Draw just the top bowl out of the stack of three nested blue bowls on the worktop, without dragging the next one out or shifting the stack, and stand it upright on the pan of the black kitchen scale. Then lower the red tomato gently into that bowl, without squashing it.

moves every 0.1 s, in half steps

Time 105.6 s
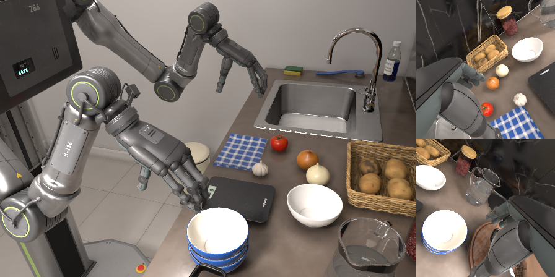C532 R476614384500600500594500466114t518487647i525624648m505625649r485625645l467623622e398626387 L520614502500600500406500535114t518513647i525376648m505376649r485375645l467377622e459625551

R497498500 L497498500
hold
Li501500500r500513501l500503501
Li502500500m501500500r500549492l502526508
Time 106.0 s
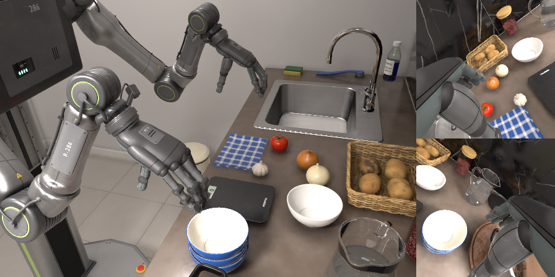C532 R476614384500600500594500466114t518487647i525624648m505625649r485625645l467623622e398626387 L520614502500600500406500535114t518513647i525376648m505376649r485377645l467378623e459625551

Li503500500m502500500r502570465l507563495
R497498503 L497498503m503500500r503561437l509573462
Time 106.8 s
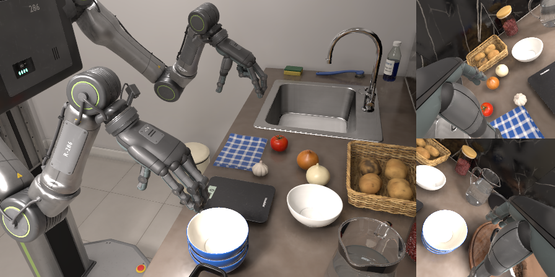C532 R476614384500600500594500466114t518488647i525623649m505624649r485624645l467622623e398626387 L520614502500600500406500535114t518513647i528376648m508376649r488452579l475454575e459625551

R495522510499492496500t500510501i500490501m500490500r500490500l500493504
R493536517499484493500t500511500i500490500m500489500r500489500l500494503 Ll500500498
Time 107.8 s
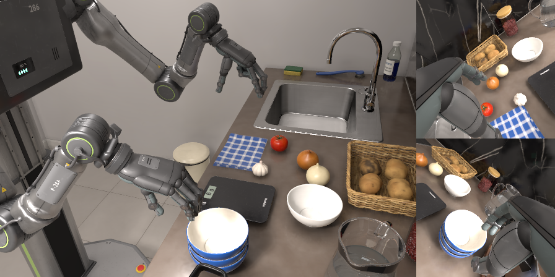C532 R475634392516599501599484498054t518519648i525591650m505591649r485591645l467597630e378641394 L520614502500600500406500535114t518513647i528376648m508376649r488452579l474454571e459625551

R501558513500472484500t500502500i500496500m500496500r500497500l500496500
R502558511499474487500t500499500m500499500l500496500
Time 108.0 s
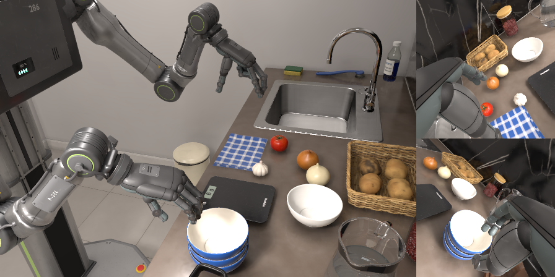C532 R476639393521598502598479507049t518522648i525589650m505589649r485590645l467594630e373643394 L520614502500600500406500535114t518513647i528376648m508376649r488452579l474454571e459625551

R502550509501480489500t500506499i500495499m500498500
R502536506501486492500t500502500i500500499
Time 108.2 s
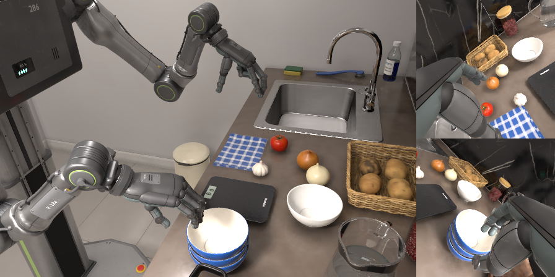C532 R476644394523597503596476513048t518522648i525587650m505589649r485589645l467591630e370644395 L520614502500600500406500535114t518513647i528376648m508376649r488452579l474454571e459625551

R503520503i500501500
hold
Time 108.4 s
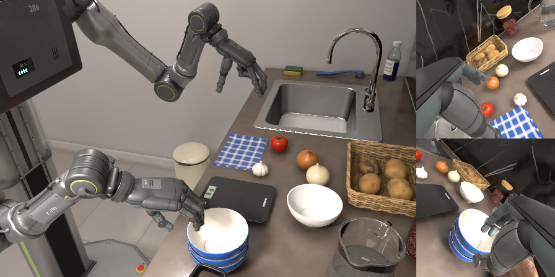C532 R477646394525597504595474516045t518525648i525587649m505588649r485589645l467591630e368645395 L520614502500600500406500535114t518513647i528376648m508376649r488452579l474454571e459625551

R499502501
hold
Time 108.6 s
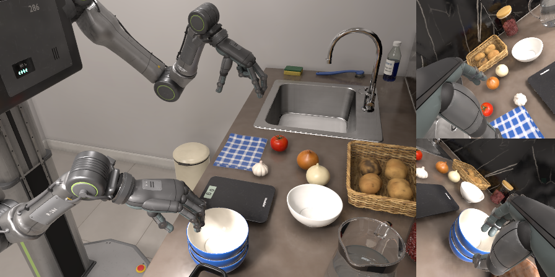C532 R477647394526597505595474516046t518524648i525588649m505587649r485589645l467591630e368645396 L520614502500600500406500535114t518513647i528376648m508376649r488452579l474454571e459625551

hold
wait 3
R497496503
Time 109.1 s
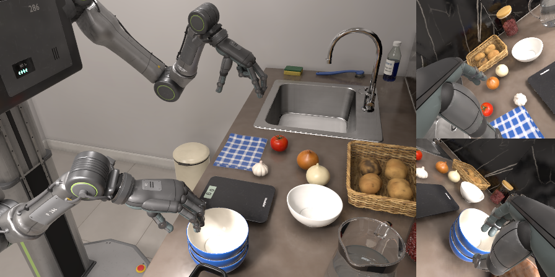C532 R477647394526597505595474516046t518524648i525588650m505587649r485589645l467591630e367645396 L520614502500600500406500535114t518513647i528376648m508376649r488452579l474454571e459625551

hold
hold
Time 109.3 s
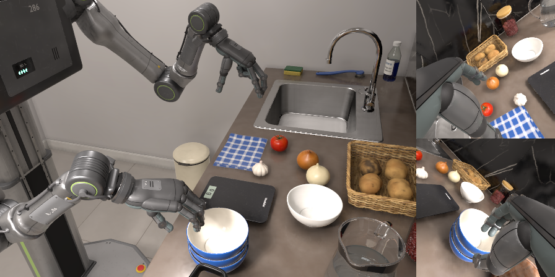C532 R477646394526597505595474516046t518524648i525588650m505587649r485589645l467591630e367645396 L520614502500600500406500535114t518513647i528376648m508376649r488452579l474454571e459625551

hold
R500510500t500502500i500497500m500498500r500498500l500498500
R503524500t500506500i500493500m500494500r500494500l500495500
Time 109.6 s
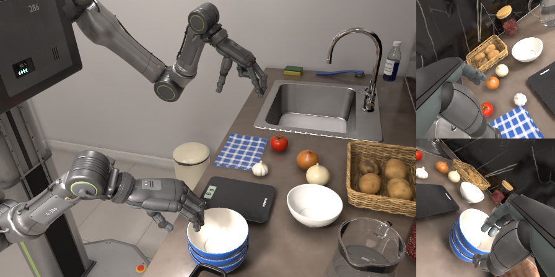C532 R477647394526597505595474516045t518524648i525587650m505587649r485588645l467590630e367645396 L520614502500600500406500535114t518513647i528376648m508376649r488452579l474454571e459625551

R508542501t500509500m500491500r500491500l500492500
R513554502t500505500i500494500m500495500r500495500l500495500
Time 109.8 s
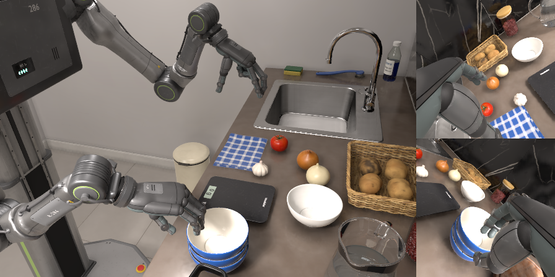C532 R477650394526597505595474516036t518529648i525582650m505582649r485583645l467586630e367646397 L520614502500600500406500535114t518513647i528376648m508376649r488452579l474454571e459625551

R511552504t500505500i500494500m500495500r500495500l500495500
R508540503t500501500i500498500m500499500r500496500l500496500
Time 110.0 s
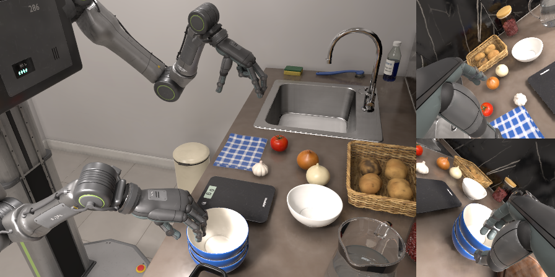C532 R479655394525597505595474516030t518531648i525579650m505580649r485581645l467583630e366647399 L520614502500600500406500535114t518513647i528376648m508376649r488452579l474454571e459625551

R503520503t501511497i500494498m500497499l500496500
Rt500501500i500499500m500499500r500499500l500499500
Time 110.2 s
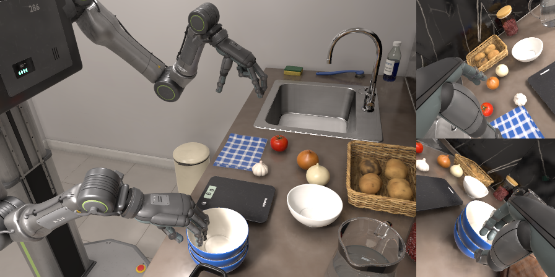C532 R480658394525597505595474516026t518534648i525577649m505578649r485578645l467580630e366647401 L520615502500600500406500535114t518513647i528376648m508376649r488452579l474454571e459625551

R497500500t500504499i500497499m500499500r500499500l500499500
Rt501511497i500493498m500497499
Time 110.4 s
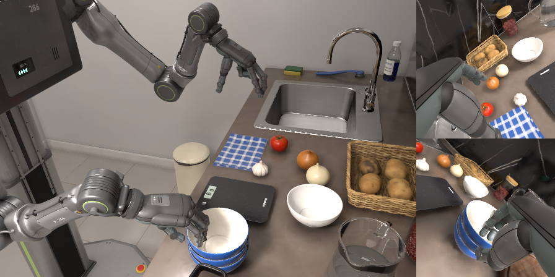C532 R480658395526597505595474516023t518536647i525576649m505577649r485577645l467580630e366647401 L520614502500600500406500535114t518513647i528376648m508376649r488452579l474454571e459625551

Rt500499500i500501500m500499500
Rt500502500i500499500m500499500r500497500l500497500
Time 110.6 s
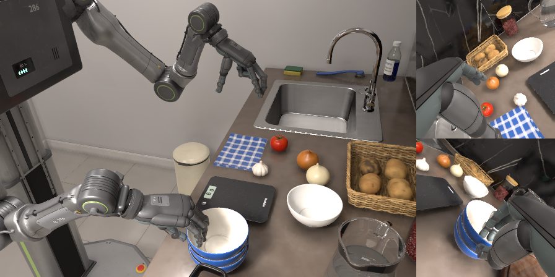C532 R479658394526597505595474516014t519542646i525572648m505576648r485577645l467579630e366647401 L520614502500600500406500535114t518513647i528376648m508376649r488452579l474454571e459625551

Rt499493503i500504502r500498500l500498500
Rt499500502i500498501m500496501r500495500l501495500
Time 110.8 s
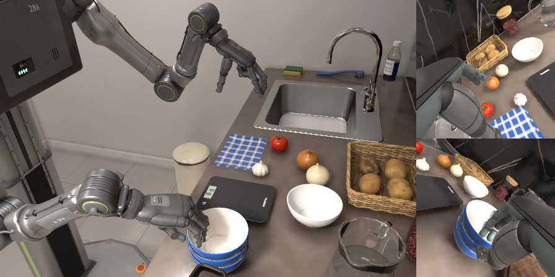C532 R480658394526597505595474516018t518539647i525574649m505576649r485575645l467577630e366647401 L520614502500600500406500535114t518513647i528376648m508376649r488452579l474454571e459625551

R499498501t499502501i500497501r500495500l501494500
Rt500506500i500495500m500495500r500495500
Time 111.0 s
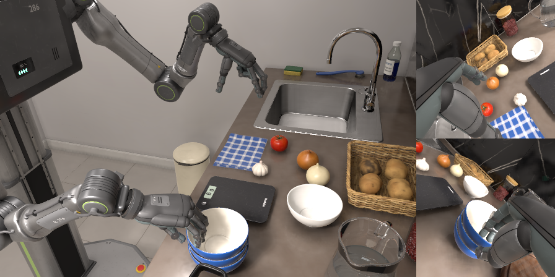C532 R479658394526597505595474516017t518539648i525573650m505573650r485572645l467574630e366647401 L520614502500600500406500535114t518513647i528376648m508376649r488452579l474454571e459625551

Rt500506500i500494500m500494500r500495500l500495500
Rt500505500i500494500m500494500r500500499l500495500
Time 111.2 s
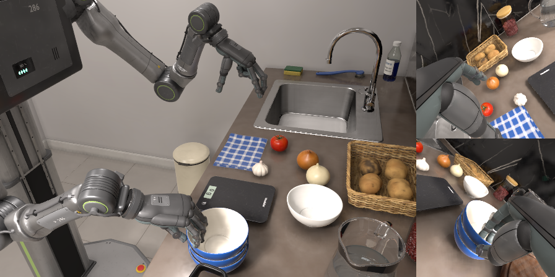C532 R480658394526597505595474516010t518543648i525570649m505570649r485570645l468571630e366647401 L520614502500600500406500535114t518513647i528376648m508376649r488452579l474454571e459625551

Rt500505500i500494500m500494500r500501499l500495500
Rt500506500i500493500m500494500l500494500
